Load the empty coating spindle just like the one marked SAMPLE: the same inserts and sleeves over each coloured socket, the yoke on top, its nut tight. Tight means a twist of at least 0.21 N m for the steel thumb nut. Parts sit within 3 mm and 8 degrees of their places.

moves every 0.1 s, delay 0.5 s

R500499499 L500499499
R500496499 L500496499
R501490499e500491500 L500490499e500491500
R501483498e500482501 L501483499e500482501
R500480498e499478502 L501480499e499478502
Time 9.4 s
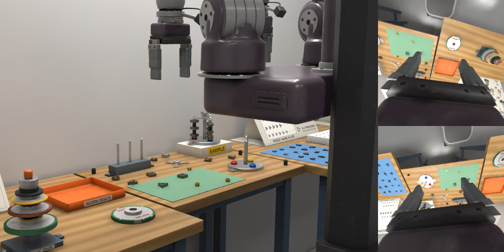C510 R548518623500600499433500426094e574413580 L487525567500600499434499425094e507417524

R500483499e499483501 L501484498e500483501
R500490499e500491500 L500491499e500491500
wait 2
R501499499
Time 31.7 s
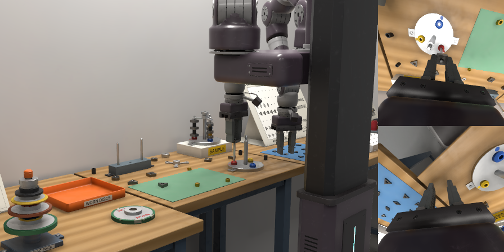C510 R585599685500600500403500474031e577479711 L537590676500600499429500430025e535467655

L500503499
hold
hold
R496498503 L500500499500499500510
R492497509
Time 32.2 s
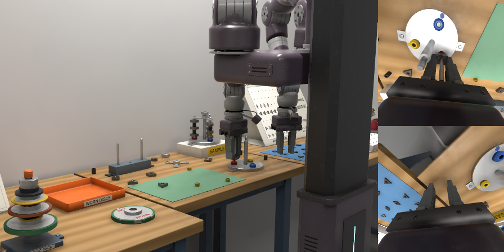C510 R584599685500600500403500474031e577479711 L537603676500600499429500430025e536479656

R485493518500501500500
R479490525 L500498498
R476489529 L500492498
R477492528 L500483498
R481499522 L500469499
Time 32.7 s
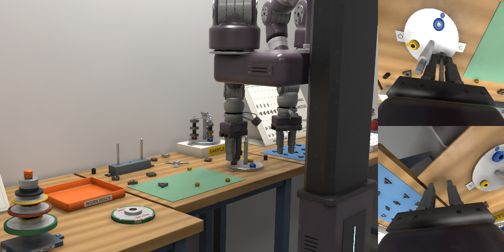C510 R583599686500600500403500474031e575477711 L537604676500600500429500429035e536480656

R487506515 L500459499
R494509507 L500457499
R498508502501500501500 L496460497500500500495
R500504499 L483467494
R500501498 L468474492
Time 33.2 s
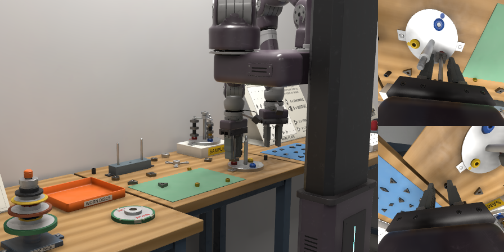C510 R573595700500600500403500475031e567470710 L537599676500600500429500429035e536473655

L455482489
L447487487
L444492486
L444495486
L444497486
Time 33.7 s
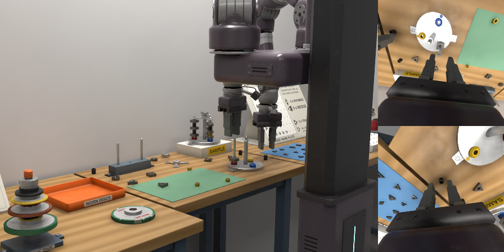C510 R570599703500600500403500475031e567473711 L532579675500600501429501429030e530455651

L444498486
L444499486
L443500485
L443501485
L443501485
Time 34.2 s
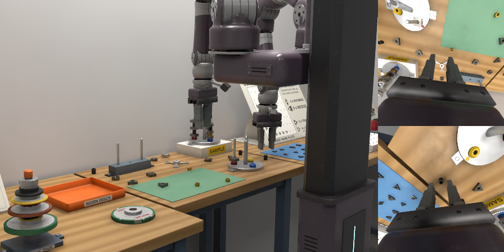C510 R570599703500600500403500475031e567473711 L505574669501600500429501429030e509451646

L444501486500501502500
L444501486
L445502486
L448502487
L457504489
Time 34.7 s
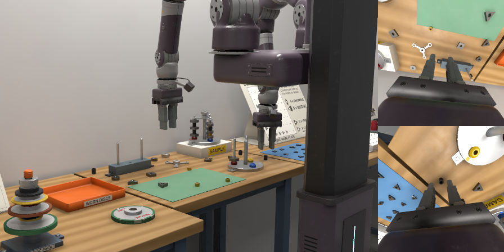C510 R570599703500600500403500475031e567473711 L476575662501600500429501429030e489453638

L468505491
R501499499 L482507494
L492508497
L499506499
hold
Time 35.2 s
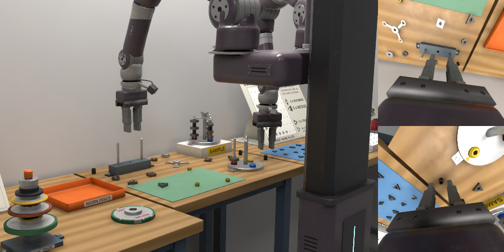C510 R570599703500600500403500475031e567473711 L448576656501600500429501430030e474460630

hold
hold
hold
hold
hold
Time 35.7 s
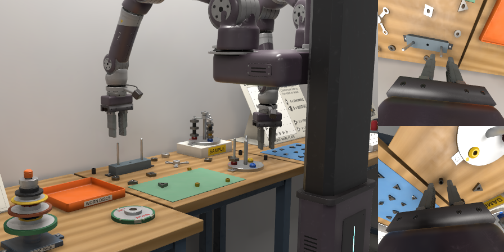C510 R570599703500600500403500475031e567473711 L441579654500600500429500430030e471464629

R500507500
R500514500
R500519500
R500518500
R501514500
R501509499
R501504499
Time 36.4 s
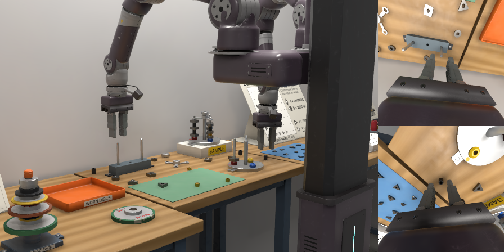C510 R570602703500600500403500475031e567476711 L442579654500600500429500430030e471464629

hold
hold
R500500499500500500469
hold
hold
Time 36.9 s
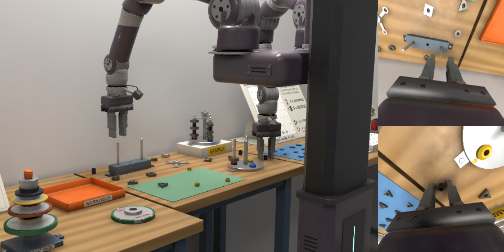C510 R570609703500600500403500475031e567483712 L442579654500600500429500430030e471464629

hold
R500498499
R500493499
R500486498500499500500
R497475495500495500500
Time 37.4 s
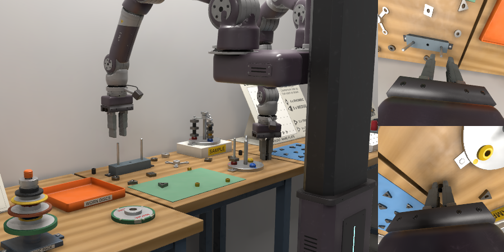C510 R570609703500600500403500475013e567483712 L442579654500600500429500430030e471464629

R492466492500492500500
R484461486500489500500
R478460480500487500500
R473463475499486500500
R470467472499486500500
R468470471499485500500
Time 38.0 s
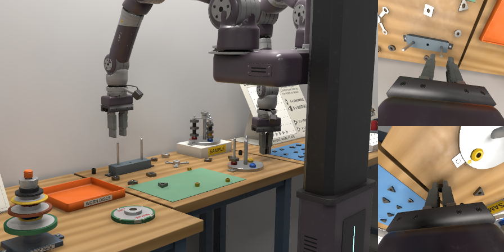C510 R568598701500600501406500467013e564473710 L442579655500600500429500430030e471464629

R467473470499485500500
R467477470499487501500
R469483471499488501500
R474491476499491501500
R480499482499493500500
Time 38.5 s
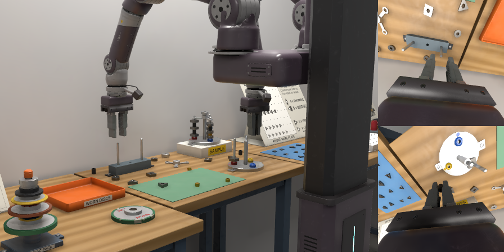C510 R554581689501600501416501446013e550455693 L441579654500600500429500430030e471464629

R488506490499496500500
R495508496
R500505499500499501500
hold
L501499499
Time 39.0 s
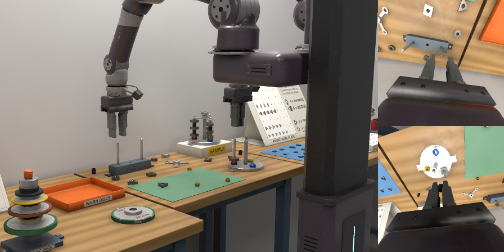C510 R539574676500600501427501431013e539447676 L441579654500600500429500430030e471464629

hold
hold
hold
R501500500
hold
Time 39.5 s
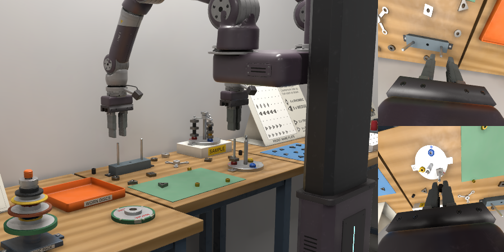C510 R538577675500600500429500430013e538450675 L441579654500600500429500430030e471464629

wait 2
R502502500 L501506499
R503505500 L501514499
R503510500 L501520500
R502514500 L501521500
R502512500 L501519499500500500500
R502507499 L501515499
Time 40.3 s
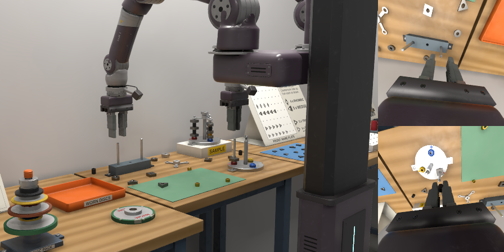C510 R538577675500600500429500430013e538450675 L441580654500600500429500430030e471465630

R501506499 L502509499
R502507499 L502504500
R502505500
R501501500
hold
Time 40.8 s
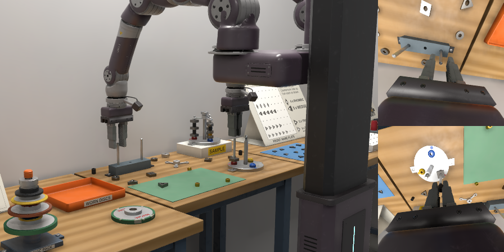C510 R539583676500600500429500430013e536456677 L441590654500600500429500430030e470474631

L501499499
R501500499 L501499499500500500470
R501505499
R500512499
R500520499
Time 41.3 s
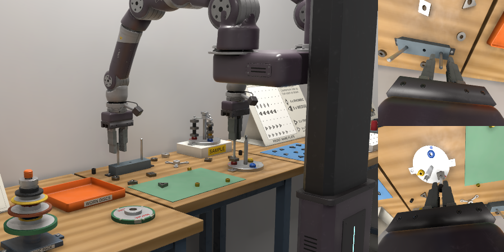C510 R539585676500600500429500430013e536458677 L441592654500600500429500430030e470475631

R501526500
R502527500
R501524499
R501516499
R501508500
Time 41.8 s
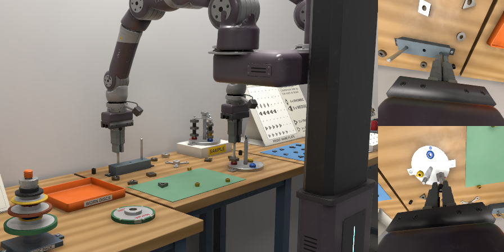C510 R539590675500600500429500430013e534464677 L441592654500600500429500430007e470475631

hold
hold
hold
R501500499
hold
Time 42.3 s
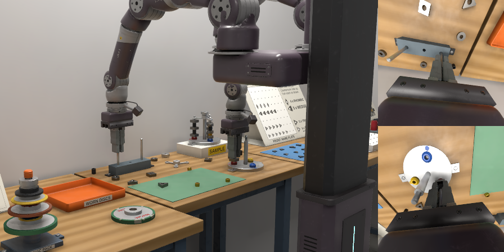C510 R539601675500600500429500430013e532475678 L441592654500600500429500430007e470475631

L501499500
hold
hold
R501500500499500500510 L501492500
L502484500
L503477500
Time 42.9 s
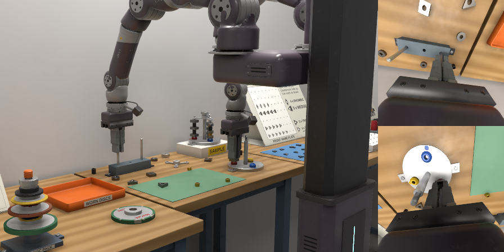C510 R539601675500600500429500430013e532475678 L441592654500600500429500430007e470475631

R501498499 L508475501
R501492499 L522478502
R501483500 L536484504
R501470500 L548489505
R502459500 L554492506
R504457501500498500500 L557495505
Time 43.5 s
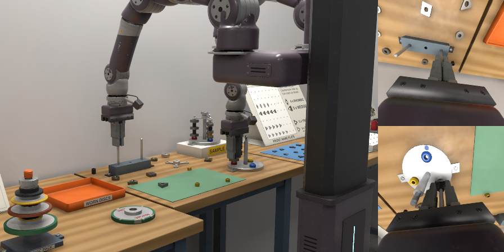C510 R539601675500600500429500430023e533475679 L443584654500600500429500430007e471467630

R509461504500496500520 L557497505
R522471510500492500500 L557498506
R537482517500489499500 L557499506
R547495521500487499500 L558500507
R551504523501485499500e535508543 L558500507
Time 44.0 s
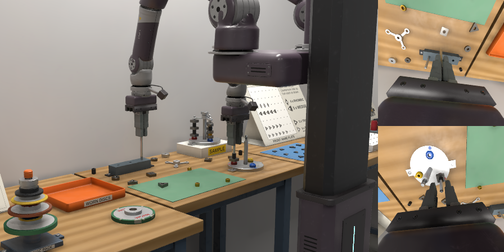C510 R539585676499600500429499429023e536458677 L466579657499600500429500430007e484457636

R552511523501484499500e541516546 L558501506
R552515523501483499500e547519545 L557501505
R551518521501484499500 L557501505
R548518521502485499500 L557500505
R542518518502487498500 L558501505
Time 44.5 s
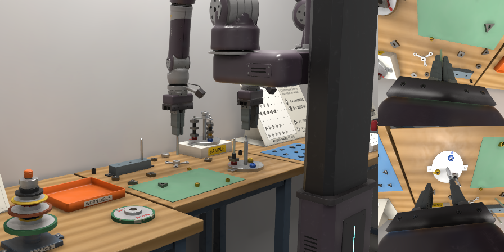C510 R558578684499600499445499416043e551452692 L496579660499600500429499430007e503453645

R535515514501490498500 L557502505
R524511509501494499500 L556502504
R514507505501497499500 L553502504
R507503502 L546503504
R502500500 L535504503
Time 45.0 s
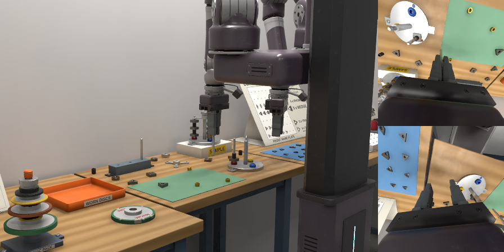C510 R583587696499600499470499405043e579462711 L526579664499600500429499430007e527454649

L522506501
L510507500
L503505500
R500500499500499500500
hold
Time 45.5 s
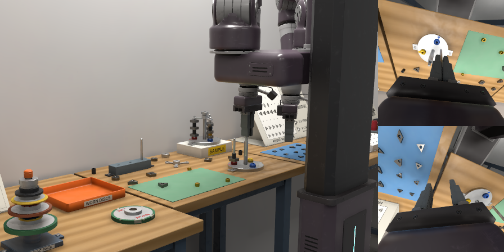C510 R590591699500600500476500403043e588465714 L550581666499600500429499430007e546456648

hold
hold
hold
L499500498
R499498498
